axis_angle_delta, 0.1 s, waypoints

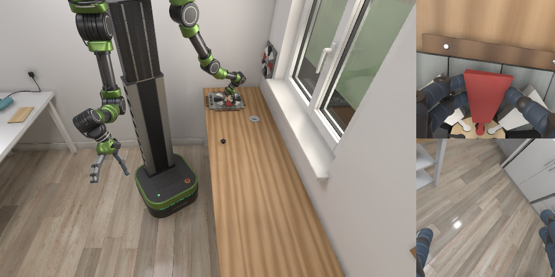R 548 -395 356, 66 -25 -71, 26 -80 53, 126, tips 0 -75 146, 12 74 147, -12 74 147. L 15 632 42, 1 1 -100, -45 -89 -1, 43, tips 0 32 145, 12 -30 147, -12 -26 146. Base. Camera 1241 -393 1092, -61 41 -67, 55 84 1

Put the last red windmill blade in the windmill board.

right position: 0.0 0.0 0.0; rotation: 0.39 0.92 0.03 0.8; thumb: 0.0 0.0 0.0; index: 0.0 0.0 0.0; middle: 0.0 0.0 0.0
left position: 0.1 0.2 -0.2; rotation: -0.04 -0.72 -0.70 0.7; gripper: 2.9; thumb: 0.0 -0.8 -0.2; index: 0.0 0.6 -0.2; middle: 0.0 0.6 -0.2
base: 0.1 -0.1 0.0
